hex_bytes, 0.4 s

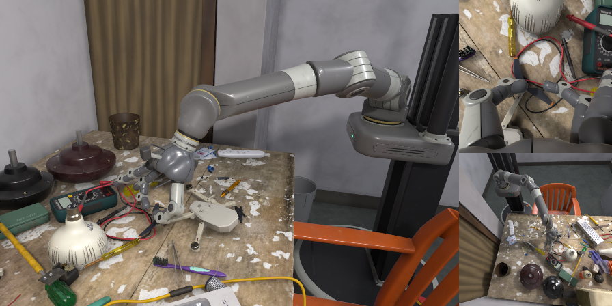R -166 444 666, -41 87 -26, -66 -9 75, 27, tips 0 -26 157, 30 124 157, 0 24 161, -30 124 157. Camera 473, 2 39 92, 100 -5 0

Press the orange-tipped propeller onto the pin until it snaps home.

7B67E187D800800800D3980081080C800800800800800800800800800
